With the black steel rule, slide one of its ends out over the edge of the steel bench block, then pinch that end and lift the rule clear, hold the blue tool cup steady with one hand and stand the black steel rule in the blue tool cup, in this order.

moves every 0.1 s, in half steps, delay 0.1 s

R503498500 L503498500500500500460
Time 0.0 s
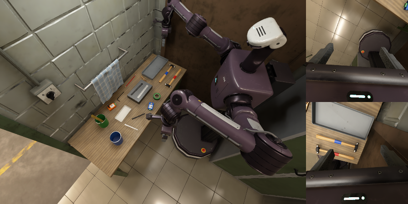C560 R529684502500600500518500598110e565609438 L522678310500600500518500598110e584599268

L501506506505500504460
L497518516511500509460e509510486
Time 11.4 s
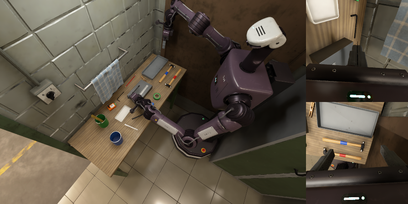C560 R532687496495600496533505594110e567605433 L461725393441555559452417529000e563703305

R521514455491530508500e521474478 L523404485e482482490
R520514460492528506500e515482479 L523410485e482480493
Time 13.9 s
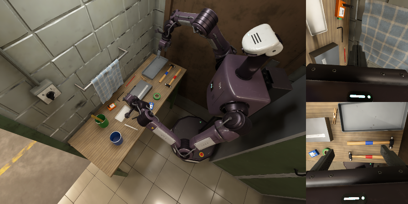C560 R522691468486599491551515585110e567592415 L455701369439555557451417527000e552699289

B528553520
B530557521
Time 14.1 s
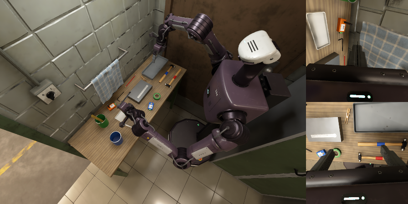C560 R511690455487599490549515586110e559592404 L448701354437555555450417526000e547699277

B531559522
B531560523
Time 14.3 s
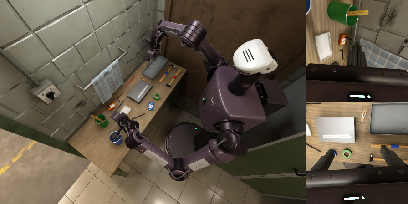C560 R500691440487599490546515588110e549592390 L440701337435555553449417524000e541699264

B531560522
B531558522
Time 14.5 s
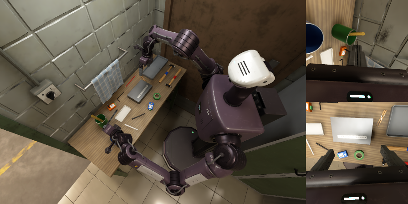C560 R488691423487599490543515589110e539592375 L432701317433555550448417522000e536699249

B530555521
B527552519
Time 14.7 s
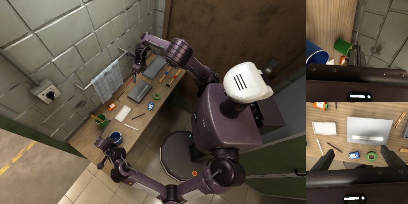C560 R477690406488599489540515591110e530592360 L425701299432555548448417520000e531699234

B525547517
B522540515
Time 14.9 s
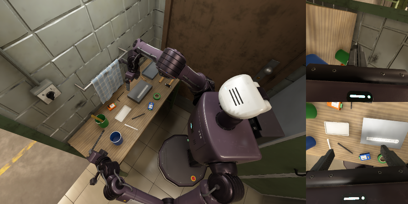C560 R469691392488599489537515592110e522592347 L419701283430555546447417519000e527699220

B518533513
B514526510
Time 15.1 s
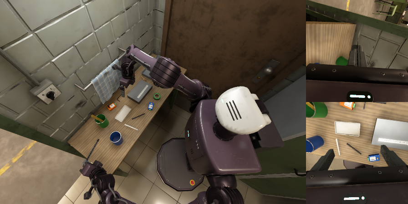C560 R462690380488599489535515593110e516592336 L415701270429555545447417517000e524699209

B510518507
B505509503
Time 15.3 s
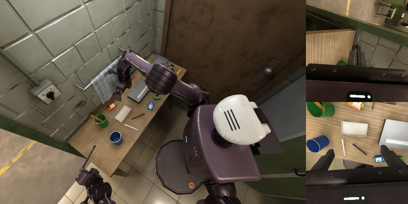C560 R459690374488599489534515593110e513592329 L413701264429555544447417517000e522699202

hold
hold
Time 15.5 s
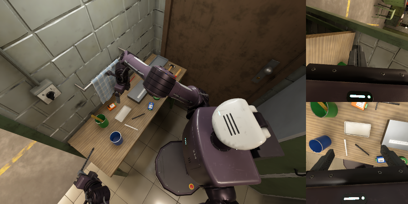C560 R457690371489599489533515593110e511592326 L412701261429555544446417516000e522699199

hold
hold
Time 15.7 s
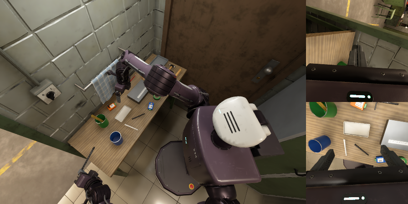C560 R458690372488599488534515593110e511592326 L412701262429555544447417517000e522699200

hold
hold
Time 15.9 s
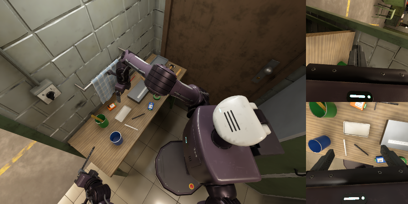C560 R458690372488599488533515593110e511592326 L412701262429555543447417517000e522699200

hold
hold
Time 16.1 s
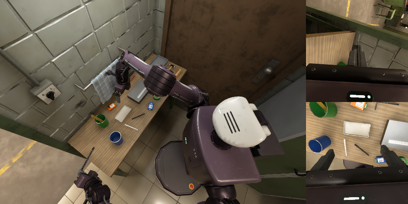C560 R457690372489599488533515593110e511592326 L412701262429555544447417517000e522699200

hold
hold
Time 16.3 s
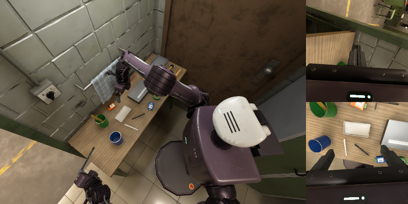C560 R458690372488599488533515593110e511592326 L412701262429555544447417517000e522699200

R502504491494508501492 L505494504497504503500
R501508483490516500500 L510488510495510506500
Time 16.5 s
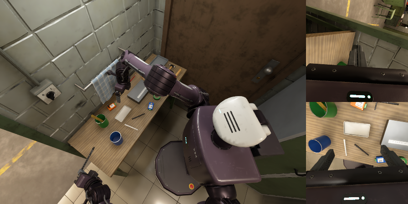C560 R458691372488599488534515593110e511592326 L412701262429555544447417517000e522699200

R500516472483528502500 L516476521490516512500
R498522462477540502500 L520468529485522519500
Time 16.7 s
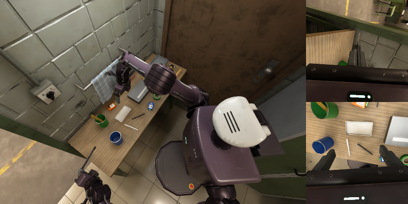C560 R457692370487598484541520589102e511592327 L413699263429554546450416522000e522698199

R497524456473546501500 L523464535484528523500
R498524455470544499500 L525464536482530524500
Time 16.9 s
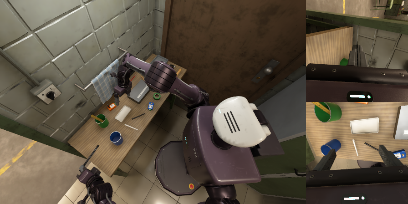C560 R457695365483596477555528578102e511591329 L415696267429551549460414531000e521698199

R498524455470544496500e485510521 L526468537482528524500
R497524456470544496500e477520509 L525470539481528526500
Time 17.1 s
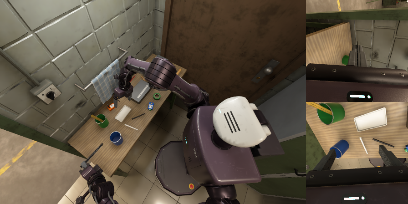C560 R456698360480593470568536564102e511591332 L418692271430548553472413541000e521697197

R497524456469542493500e475522511 L524472538483528527500
R498524455468542492500e481518520 L525474536483528527500
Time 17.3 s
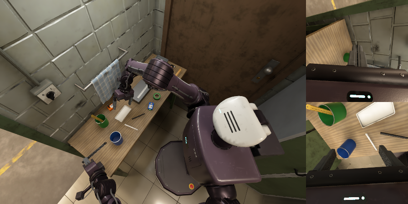C560 R456700355476590463578540547102e509593333 L420689276432545557485415550000e521696197

R498522455466542490500e478522518 L528476536484526529500
R498522455465540489500e476524519 L528478539483526530500
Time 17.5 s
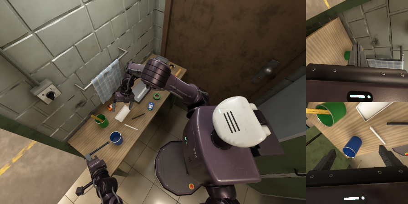C560 R455703351474587458584542534102e507594335 L422687279433543561496416555000e520695196

R497524456465538486500 L528482539483526530500
R497524456466536485500 L525484536485524531500
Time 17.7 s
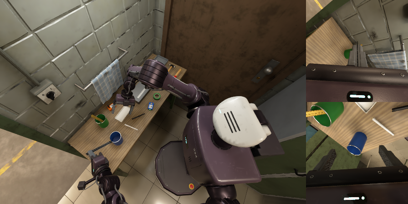C560 R455706345470581449591540510102e505597336 L426684284435538565515422561000e521695195

R499522457464536484500 L526488537485524531500
R499522457464534484500 L528490536485522531500
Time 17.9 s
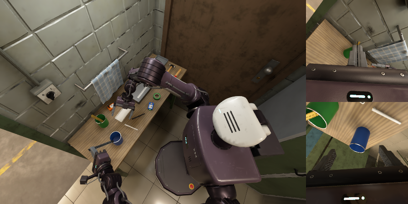C560 R454708342468577445593536496102e503598340 L428683287436536568526427563000e521695194

R499522457463532482500 L528490536486522533500
R499522457462532479500e469546516 L526494537488522534500
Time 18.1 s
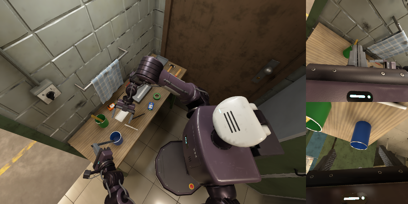C560 R454711337465571439594528479102e502601345 L430682291438533572540435564000e521695194

R497524459464530481500e459562487 L525498536486520535500
R496528458468524482500e459568477 L526500534486520535500
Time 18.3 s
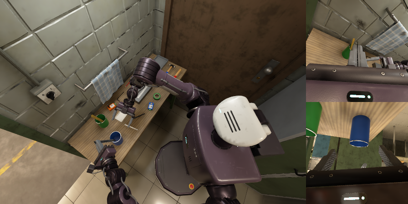C560 R454714331462563432591514461102e499605347 L434681297441527576556447563000e522695194

R495538462477516487500e465570474 L525500533488518534500
R494544469488508495500e470568470 L524500530490516531500
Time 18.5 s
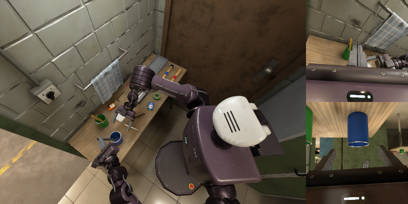C560 R453718327460558429588503453102e494612344 L436682300443524579567458561000e522695194

R494538479496504499500e479552475 L519502524492512522500
R495526488e487534484 L513500513494508513500
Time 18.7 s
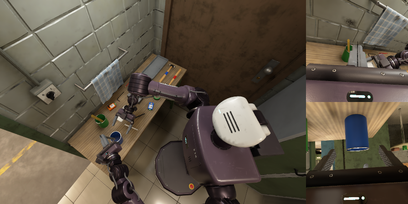C560 R452722325459556428587500451102e491619341 L438682303445521581573466559000e522696194

R499512494e494520492
hold
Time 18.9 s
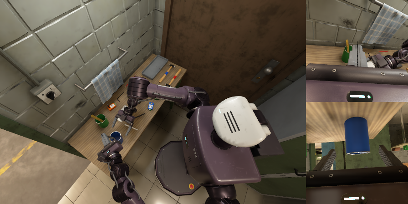C560 R451725323459556428587500451102e490623339 L439682305446520582577472557000e522696194

hold
hold
hold
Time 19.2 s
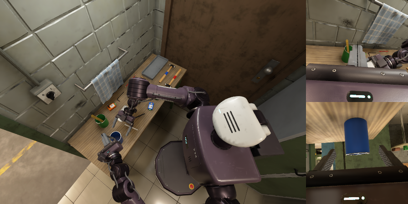C560 R451725323459556428587500451102e490623338 L439682305446520582577472557000e522696194

hold
R503496500 L501500498
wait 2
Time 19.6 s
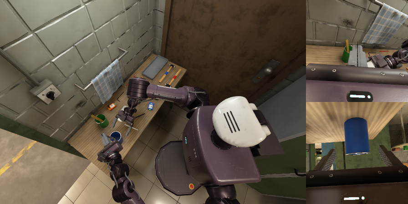C560 R451725323459556428587500450102e490623338 L439682305446520582577472557000e522696194

hold
R501504493 L502500501
R496510486e496514486 L500502503
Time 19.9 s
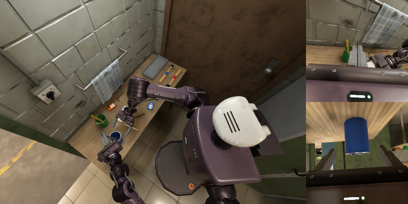C560 R451725323459556428587500451102e490623338 L439682305446520582577472557000e522696194

R488516477e493526474 L496506505
R484524469e494532466 L494512508
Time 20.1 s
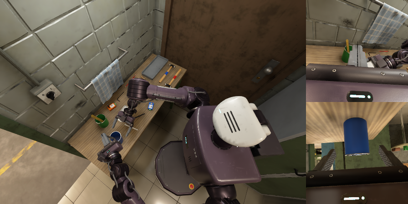C560 R451726322459556428587500450102e489624337 L439683305446520582577472557000e522696194

R484528466e494536469 L491516511
R484528466e495536468 L491516514
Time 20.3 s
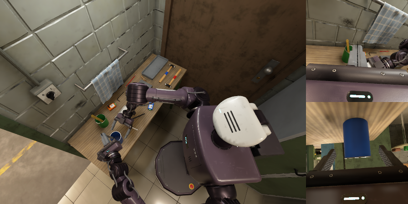C560 R449728319459556428587500451102e489627333 L438684306446520582577472557000e522696195

R484526469e497534469 L493514512
R487524471e499530473 L495514509
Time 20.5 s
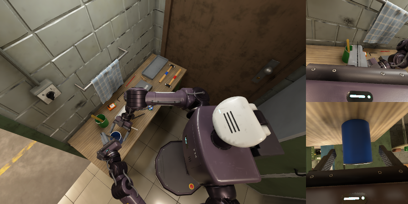C560 R446732315459556428587500451102e488631330 L437686307446520582577472557000e521697197

R491518480e500522482 L498508506
R496510486 L499504504
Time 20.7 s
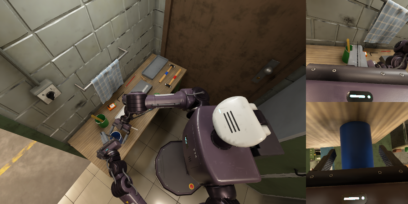C560 R445735311459556428587500451102e488634327 L436688309447520582577472557000e521697198

R498504493
hold
